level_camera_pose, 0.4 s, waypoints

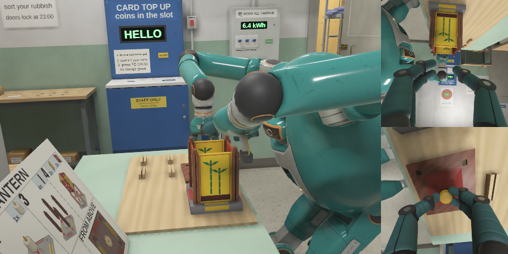R 36 400 1024, 0 100 0, -100 0 2, 15, tips 0 -16 145, 12 15 146, -12 17 146. L 71 205 669, -11 49 86, -99 0 -13, 31, tips 0 25 145, 12 -24 147, -12 -24 147. Base. Camera 464, -1 27 96, 100 3 0
R509600506500600500400500502015t500500500i500500500m500500500 L518551417489549586401500487031t500500500i500500500m500500500 B500500500

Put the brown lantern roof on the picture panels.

R509591505500600500400500502000t500522489i500483493m500481493
